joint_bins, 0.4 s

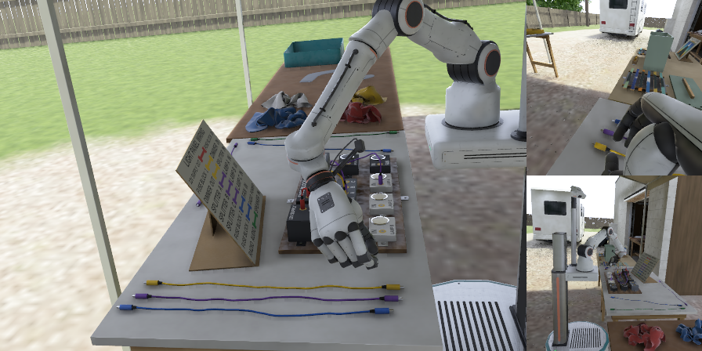R joints -47 54 79 -102 -63 122, 342 597 58, -50 -1 -86, -1 100 0, 11, tips 24 44 154, 25 90 157, 9 62 105, -14 57 94, -31 55 84. Torso joints 586. Base. Camera 318 1668 687, 21 -91 -36, -98 -18 -11

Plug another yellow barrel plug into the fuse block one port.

128 130 127 129 129 126 19 128 128 128 128 128 128 128 128 128 128 128 128 128 128 128 128 128 128 128
